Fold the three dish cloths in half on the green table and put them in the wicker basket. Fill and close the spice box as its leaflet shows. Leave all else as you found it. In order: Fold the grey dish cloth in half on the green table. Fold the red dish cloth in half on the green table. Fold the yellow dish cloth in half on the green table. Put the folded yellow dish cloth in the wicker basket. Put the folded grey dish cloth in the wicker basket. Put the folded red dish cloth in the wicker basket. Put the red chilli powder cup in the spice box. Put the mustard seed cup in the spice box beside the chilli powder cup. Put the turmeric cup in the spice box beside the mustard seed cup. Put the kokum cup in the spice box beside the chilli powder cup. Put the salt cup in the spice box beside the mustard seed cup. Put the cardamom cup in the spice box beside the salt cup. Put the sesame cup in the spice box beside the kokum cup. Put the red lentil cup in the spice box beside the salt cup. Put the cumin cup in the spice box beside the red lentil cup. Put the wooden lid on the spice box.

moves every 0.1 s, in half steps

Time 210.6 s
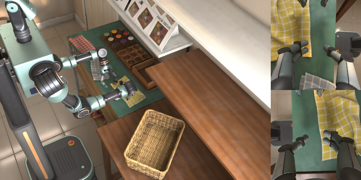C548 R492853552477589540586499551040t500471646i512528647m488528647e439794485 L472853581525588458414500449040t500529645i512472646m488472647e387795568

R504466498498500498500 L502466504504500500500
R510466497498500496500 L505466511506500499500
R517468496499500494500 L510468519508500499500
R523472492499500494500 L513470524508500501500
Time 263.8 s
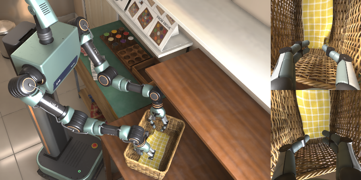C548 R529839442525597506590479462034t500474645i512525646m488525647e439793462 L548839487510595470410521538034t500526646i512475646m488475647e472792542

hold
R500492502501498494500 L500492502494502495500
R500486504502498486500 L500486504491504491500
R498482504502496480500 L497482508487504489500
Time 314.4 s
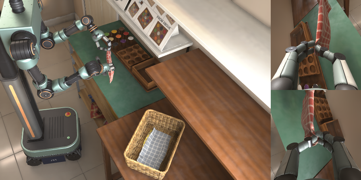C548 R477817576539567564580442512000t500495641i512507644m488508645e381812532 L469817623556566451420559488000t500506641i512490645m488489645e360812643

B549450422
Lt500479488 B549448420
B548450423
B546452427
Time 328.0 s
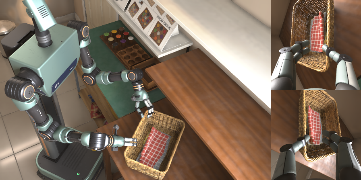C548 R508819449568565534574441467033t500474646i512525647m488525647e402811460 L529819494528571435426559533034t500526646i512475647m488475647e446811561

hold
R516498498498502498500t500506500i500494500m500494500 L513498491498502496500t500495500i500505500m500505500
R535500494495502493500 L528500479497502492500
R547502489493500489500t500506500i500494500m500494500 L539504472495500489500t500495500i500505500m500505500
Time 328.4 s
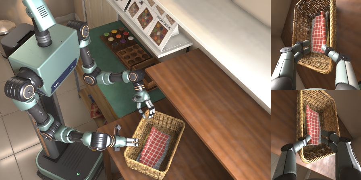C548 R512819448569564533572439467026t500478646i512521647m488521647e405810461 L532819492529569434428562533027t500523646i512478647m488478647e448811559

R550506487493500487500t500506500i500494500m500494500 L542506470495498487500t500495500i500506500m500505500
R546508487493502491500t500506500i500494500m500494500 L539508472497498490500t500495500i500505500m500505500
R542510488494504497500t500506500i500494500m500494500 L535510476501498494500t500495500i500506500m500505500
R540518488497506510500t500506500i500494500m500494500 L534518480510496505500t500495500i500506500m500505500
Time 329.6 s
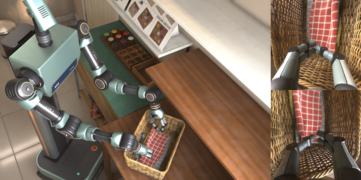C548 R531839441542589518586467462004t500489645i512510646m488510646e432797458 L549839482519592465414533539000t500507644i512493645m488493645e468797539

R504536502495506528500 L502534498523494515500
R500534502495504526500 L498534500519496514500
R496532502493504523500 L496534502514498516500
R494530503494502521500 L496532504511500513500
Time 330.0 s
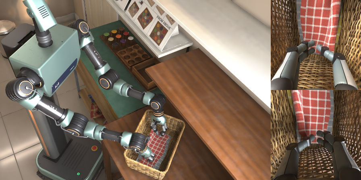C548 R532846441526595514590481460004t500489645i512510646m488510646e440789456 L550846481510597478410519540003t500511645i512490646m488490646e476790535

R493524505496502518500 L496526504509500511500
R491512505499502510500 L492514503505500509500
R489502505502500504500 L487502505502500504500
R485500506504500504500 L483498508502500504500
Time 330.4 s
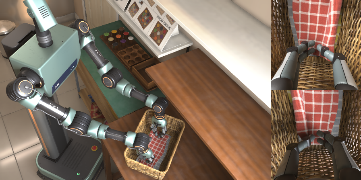C548 R530851442515598512591491459004t500489645i512510646m488510646e444786456 L548851482502599484409509541003t500511645i512490646m488490646e479787534

R481498508504500504500 L481498508504500504500
R479500508506500505500 L481498508503500506500
R481500508505500507500 L481500508501500506500
R481500508505500507500 L481500508503500506500
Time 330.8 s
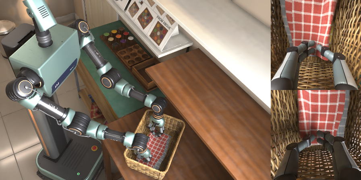C548 R526851444511598516591496459004t500489645i512510646m488510646e443787456 L544851484498599485409504541003t500511645i512490646m488490646e477788534

R481500508503500506500 L481500510503500506500
R481500508503500506500 L481498508503500506500
R483498508506500505500 L481500508503500506500
R483498506504500504500 L485498506501500506500
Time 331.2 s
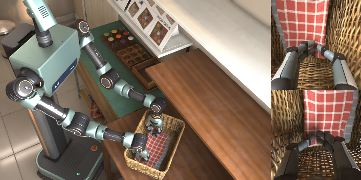C548 R523852446507598519591501459004t500489645i512510646m488510646e442788456 L541852486493599488409499541003t500511645i512490646m488490646e476789534

R485496504504500502500 L487496507502500504500
R494482503502500498500 L496482504500500500500
R500466498501500494500 L500466500498500496500
R506456497501500488500 L504456496495500491500
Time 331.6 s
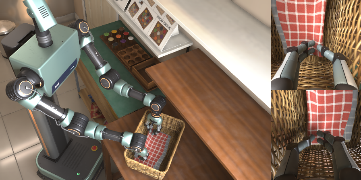C548 R522848446508598520591501459004t500489645i512510646m488510646e440790457 L540849486493599488409499541003t500511645i512490646m488490646e475790535

R508456497502498484500 L506456497491500489500
R511458495502498480500 L511458495485500486500
R509462493501498476500 L513462495482502484500
R511468493501498474500 L514468498482502482500
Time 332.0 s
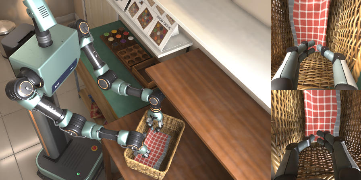C548 R524841445520596522591490460004t500489645i512510646m488510646e436793458 L542841485501598480409510541003t500511645i512490646m488490646e472793536

R513474493501498476500 L512474497482502484500
R513482493500500478500 L513482495483502486500
R509488495500500482500 L511488495487500489500
R504494496 L504494496493500493500
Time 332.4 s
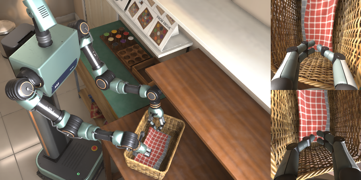C548 R528836443537590522588473460004t500489645i512510647m488510646e432797458 L546836483513593467412526540003t500511645i512490646m488490646e469797539

hold
hold
hold
R498492500499498494500 L500492504496502496500
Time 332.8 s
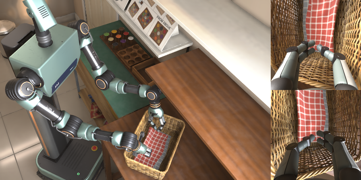C548 R528836443538590522588472461004t500489645i512510647m488510646e432797457 L546836483514593465412528539003t500511645i512490646m488490646e468797539

R498486498497498488500 L503486506491502491500
R498484496498498484500 L503484508489502489500
R496482496500498482500 L501484508489502487500
R494480495498498482500 L499480508488502485500
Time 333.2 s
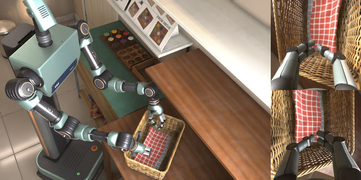C548 R528832442549585522584461462004t500489645i512510647m488510646e428800458 L547832484522588458416539538003t500511645i512490646m488490646e466800542

R492480495498498480500t500496500i500505500m500505500 L499480506486502484500t500505500i500496500m500495500
R492478495498496478500t500487500i500513500m500513500 L497478506486504484500t500513500i500487500m500487500
R492478497496496477500t500486500i500514500m500514500 L495476506486504484500t500521500i500479500m500479500
R490476499498496478500 L493474507484504484500t500522500i500477500m500477500
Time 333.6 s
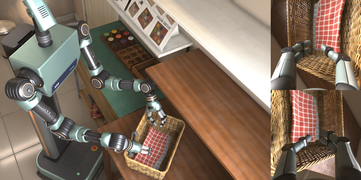C548 R527827441561576521578447465027t500477645i512521647m488521646e422804459 L547827485530580448422552535033t500526646i512476647m488476646e461804547

R486472502499494476500 L487472509482506482500
R477470508499492474500 L479470510482508482500t500508500m500491500
R470470513499492474500 L471468511482508482500
R467472510498496482500 L470476519487504487500
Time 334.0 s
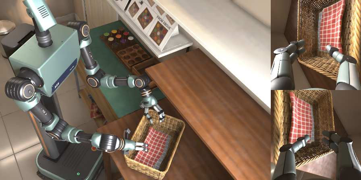C548 R523822442572565524570435469033t500474645i512525647m488524646e412808460 L544822487536569438431565532056t500537646i512464646m488464646e453808553

R463476506497502492500 L471486527493502491500
R458480497494506503500 L474492535500498498500
R451482489493508511500 L475496542508494503500
R444484480493510513500 L474498549510492503500
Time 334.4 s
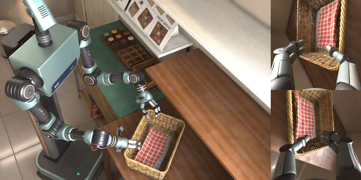C548 R515818442572566519569434470033t500474645i512525647m488525646e406810462 L538820494539568438432567531057t500538646i512463646m488463646e448811559

R437484473492512515500 L472496553510494503500
R432486474490512515500 L472496553510494503500
R432486474490512515500 L474496553512492503500
R436488477493510513500 L478498550510492505500
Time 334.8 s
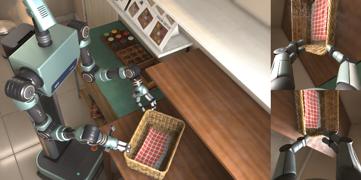C548 R499815435565576507573440467033t500474645i512525647m488525646e400811461 L532819507541574446429563532057t500538646i512463646m488463646e444812567

R440488477493508513500 L483498544509490507500
R444488480493508513500 L486500539507488509500
R444486482494508513500 L486500539507488509500
R445488484494506513500 L488502539507488509500
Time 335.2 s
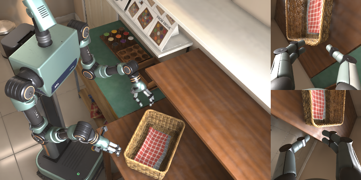C548 R486812431558582500577446466033t500474645i512525647m488525646e394812456 L529820516540579454423556529057t500538646i512463646m488463646e444812574

R447490484494506513500 L490502537505488509500
R449490484494506513500 L490504533505490509500
R451490487495504511500 L493504529505490507500
R455492487497504512500 L495504528505490507500
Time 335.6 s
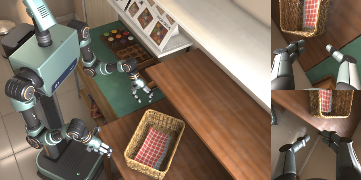C548 R476811427550586494580451465033t500474645i512525647m488525646e389812450 L528821523539583460417551524057t500538646i512463646m488463646e445812580

R457492487497504510500 L495504526505490507500
R461492488495504510500 L495504524505492507500
R463494490495504510500 L496504522503492506500
R467494492497504508500 L500504520504492504500
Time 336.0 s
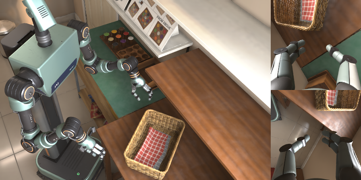C548 R467810425544589490582456464033t500474645i512525647m488525646e385811444 L527822528537586466413546520057t500538646i512463646m488463646e446811584

R473494493497504506500 L500504518504494504500
R482496496
hold
L498498502
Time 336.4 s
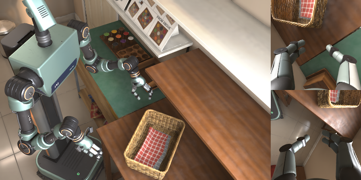C548 R464809424542590489582457463033t500474645i512525647m488525646e382810440 L527823530537587467412544519057t500538646i512463646m488463646e447810586

hold
hold
B500501502
B499502505
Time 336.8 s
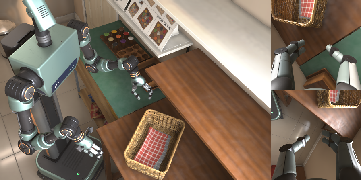C548 R465809424542590489583457463033t500474645i512525647m488525646e382810440 L527823531537587468412544519057t500538646i512463646m488463646e447810586

B498503508
R498498502 B497504511
B496505514
B495506515
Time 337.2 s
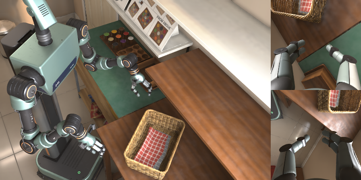C548 R468809429542590490584457466033t500474645i512525647m488525646e384810442 L526823538538587469412544516057t500538646i512463646m488463646e444810590

B495506516
B496506516
B497505515
B497505513
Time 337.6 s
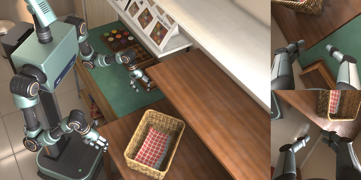C548 R472809436542590492585457470033t500474645i512525647m488525646e388810444 L525823547539587470411544512057t500538646i512463646m488463646e441810596

B497504511
L498498500 B498503508
B499502505
hold
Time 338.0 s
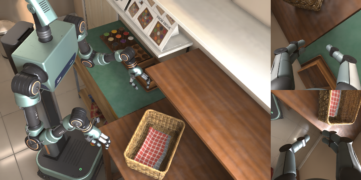C548 R473809439543590493586457472033t500474645i512525647m488525646e389810446 L524823551540587471411544510057t500538646i512463646m488463646e438810598

hold
hold
hold
hold
hold
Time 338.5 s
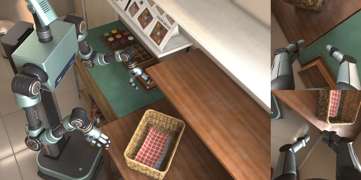C548 R473809439543590493586457472033t500474645i512525647m488525646e389810446 L524823551540587471411544510057t500538646i512463646m488463646e438810598

hold
hold
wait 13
R498506500e500508500 L498506500e500508500
R498522500e500524500 L498522500e500524500
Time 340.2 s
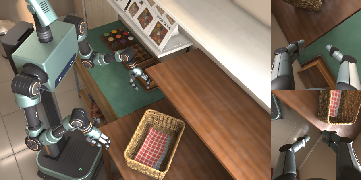C548 R473811439543590493586457472033t500474645i512525647m488525646e389810446 L524824551540587471411544510057t500538646i512463646m488463646e438811598

R498536500e500538500 L498536502e500538500
R498540502e502544500 L498540502e502542500
R498534502e504540500 L498534500e502540498
R498520500e504526498 L498520500e502526498
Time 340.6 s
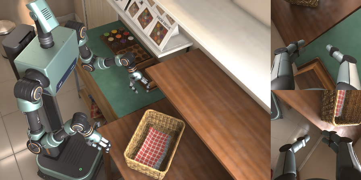C548 R473818439543590493586457472033t500474645i512525647m488525646e389819446 L524832551540587471411544510057t500538646i512463646m488463646e438819598

hold
hold
R498498502
hold
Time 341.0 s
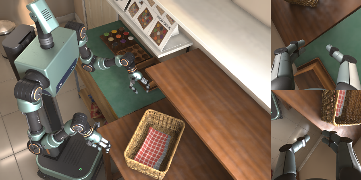C548 R473819439543590493586457472033t500474645i512525647m488525646e390820446 L524833551540587471411544510057t500538646i512463646m488463646e438820598

hold
B497501505
B489502519
B479503537
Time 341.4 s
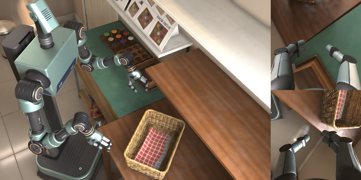C548 R475820443543590495587458475033t500474645i512525647m488525646e390820447 L522833557541587473410544507057t500538646i512463646m488463646e435821600

L493496505 B472504548
B472504548
B478504537
B489502520
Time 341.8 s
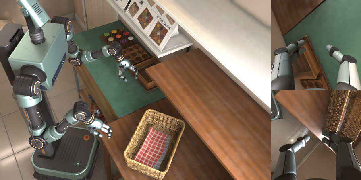C548 R473818459544590500589457486033t500474645i512525647m488525646e391820452 L507833578544587478411544496057t500538646i512463646m488463646e415820611

B498503512
B500509519
B498517536
B494524551
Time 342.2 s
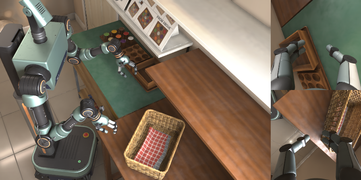C548 R481820470543590504590458493033t500474645i512525647m488525646e396820457 L504833592545587482411544488057t500538646i512463646m488463646e410821616

B492529561
B491532568
B492531566
B492529564
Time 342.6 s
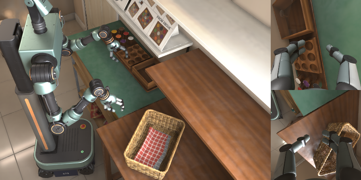C548 R489819507541590512590457511033t500474645i512525647m488525646e409820476 L487833631548587491415544471057t500538646i512463646m488463646e392820635

B493524553
B495518540
B497511524
hold
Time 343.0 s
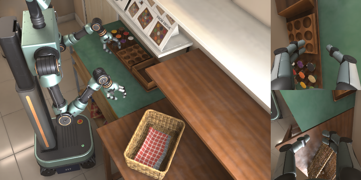C548 R490819527540590516588457521033t500474645i512525647m488525646e415820489 L475833649549587496419544462057t500538646i512463646m488463646e378820644

hold
hold
hold
hold
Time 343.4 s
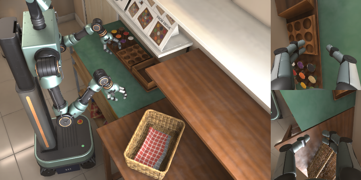C548 R491819525540590516588457520033t500474645i512525647m488525646e415820488 L476833648549587496419544462057t500538646i512463646m488463646e378821644

hold
hold
hold
L503500510498494502500
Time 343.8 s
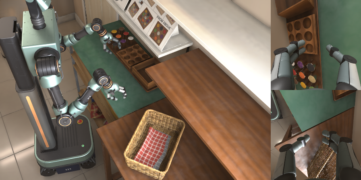C548 R490819525540590516588457520033t500474645i512525647m488525646e415820488 L476833648549587496419544462057t500538646i512463646m488463646e378820644

L507502525495488506500
L512502536495486508500
L514502542493484509500
L513504544493482511500
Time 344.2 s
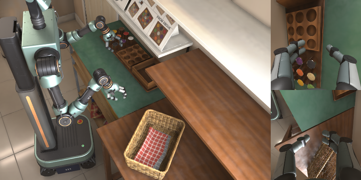C548 R490819526540590516588457520033t500474645i512525647m488525646e415820488 L479834656543590497421537451057t500538646i512463646m488463646e382818651

L513504546493480511500
L517504550493478511500
L518504556491478511500
L518502558491476511500
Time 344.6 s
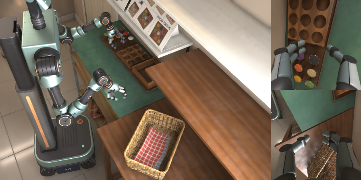C548 R490819526540590516588457520033t500474645i512525647m488525646e415820488 L483836668536593498427526436057t500538646i512463646m488463646e389814659

L516502560491476513500
L515502562491476509500
L517502562493478505500
L517502564493478505500
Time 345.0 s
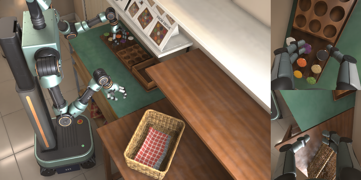C548 R490819526540590516588457520033t500474645i512525647m488525646e415820488 L487837681530595497438517423057t500538646i512463646m488463646e395808666

L515502562493480505500
L515502564493480505500
L513502562493480505500
L513500562493480505500
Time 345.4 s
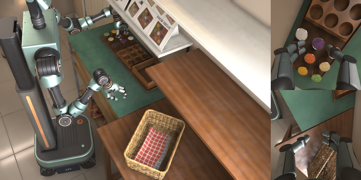C548 R490819526540590516588457520033t500474645i512525647m488525646e415820488 L490838695526597496450509414057t500538646i512463646m488463646e402802671

L512500558494480503500
L512498554494480503500
L511498549496484504500
L509498547496484504500
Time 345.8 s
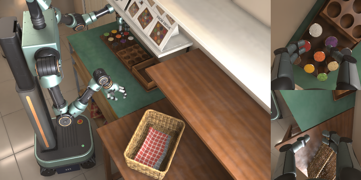C548 R490819526540590516588457520033t500474645i512525647m488525646e415820488 L493838706523597494461504408057t500538646i512463646m488463646e409796674

L507500543496486504500
L506498541498486504500
L504498533498490502500
L502498516
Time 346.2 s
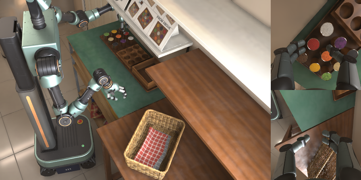C548 R490819526540590516588457520033t500474645i512525647m488525646e415820488 L495838715522597493470500405057t500538646i512463646m488463646e415790676

L500496504500498500500
hold
hold
hold
hold
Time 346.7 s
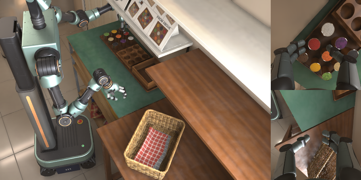C548 R490819526540590516588457520033t500474645i512525647m488525646e415820488 L495838715522597493471500404057t500538646i512463646m488463646e415789676

L498508502
L498518504
L498526504
L498530502500502500500
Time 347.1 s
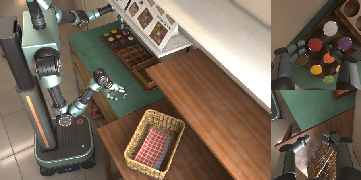C548 R490819526540590516588457520033t500474645i512525647m488525646e415820488 L495842716522597493471500404057t500538646i512463646m488463646e416789676

L498532500
L498530498
L498528498
L498522498
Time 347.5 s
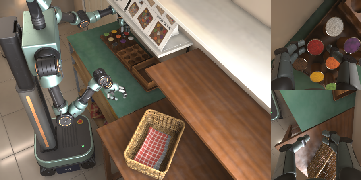C548 R490819526540590516588457520033t500474645i512525647m488525646e415820488 L495850716521597493470499405057t500538646i512463646m488463646e417789675

L498510498
hold
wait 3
Lt500496500i500504500m500504500
Lt500489500i500512500m500512500
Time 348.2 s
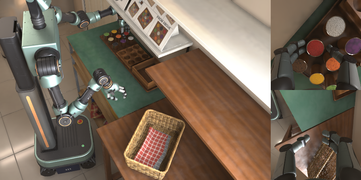C548 R490819526540590516588457520033t500474645i512525647m488525646e415820488 L495851716521597493470500405057t500538646i512463646m488463646e417789674

Lt500496499i500503500m500503500
Lt500498500i500502500m500502500
Lt500498500i500502500m500502500
L498498498t500493499i500505499m500505499
